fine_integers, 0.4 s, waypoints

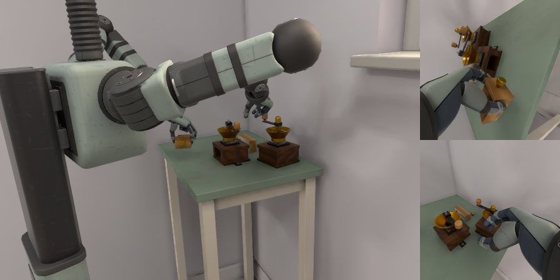R 504 -64 204, 2 64 -76, 100 -3 -1, 25, tips 13 21 104, 20 58 105, 5 58 105, -8 34 55. L 416 213 86, 12 20 -97, -79 62 3, 51, tips 12 -8 105, 20 -72 105, 5 -72 105, -8 -36 47. Base. Camera -209 -808 429, 57 77 -28, 79 -61 -7
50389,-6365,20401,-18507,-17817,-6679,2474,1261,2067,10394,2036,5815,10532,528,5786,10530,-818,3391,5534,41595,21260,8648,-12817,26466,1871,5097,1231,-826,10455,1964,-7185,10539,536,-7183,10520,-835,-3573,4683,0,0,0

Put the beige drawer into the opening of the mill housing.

50388,-6375,20400,-18506,-17815,-6682,2482,1269,2060,10395,2032,5810,10534,524,5745,10535,-818,3338,5506,40873,18384,8753,-6634,28766,1090,3632,1289,-2725,10247,1927,-6391,10463,464,-6155,10336,-832,-3530,4716,-3,7,1
